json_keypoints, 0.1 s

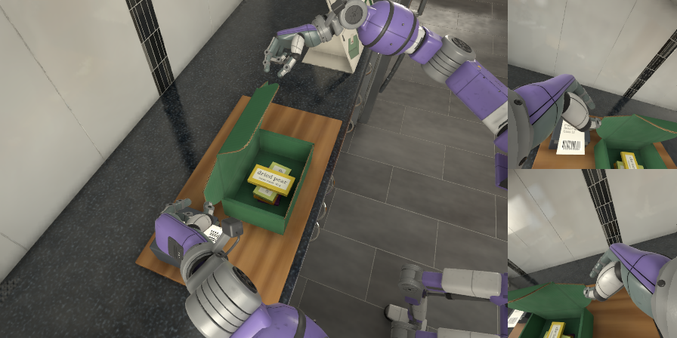R 707 -200 227, 16 81 -56, 98 -20 -1, 13, tips 15 27 124, 15 67 125, 7 44 74, -10 40 66. L 698 221 235, 17 -81 -56, -98 -21 0, 12, tips 15 -28 125, 15 -66 126, 6 -43 75, -10 -40 66. Base. Camera 478 434 732, 25 -53 -81, -92 -39 -4
{"right": {"points": [687.7, -297.3, 293.9, 690.8, -196.4, 227.0, 723.0, -203.0, 226.6], "thumb": [14.8, 27.3, 124.5], "index": [15.0, 66.9, 125.3], "middle": [6.7, 43.6, 74.0], "ring": [-10.0, 40.0, 65.6]}, "left": {"points": [677.7, 318.6, 302.6, 682.7, 217.9, 235.5, 714.1, 224.7, 235.4], "thumb": [14.8, -27.6, 124.8], "index": [15.2, -66.0, 125.7], "middle": [6.2, -43.4, 74.7], "ring": [-10.0, -40.1, 66.4]}, "base": [0.0, 0.0, 0.000]}

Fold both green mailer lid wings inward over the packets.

{"right": {"points": [687.5, -295.8, 292.2, 691.5, -194.8, 225.5, 723.5, -201.7, 225.0], "thumb": [14.5, 27.1, 124.5], "index": [14.9, 66.6, 125.3], "middle": [6.7, 43.7, 74.2], "ring": [-10.5, 40.3, 65.3]}, "left": {"points": [677.3, 318.9, 302.8, 682.2, 218.1, 235.8, 713.7, 224.9, 235.7], "thumb": [14.6, -26.9, 124.8], "index": [14.9, -66.1, 125.7], "middle": [6.1, -43.6, 74.4], "ring": [-10.2, -40.1, 66.1]}}
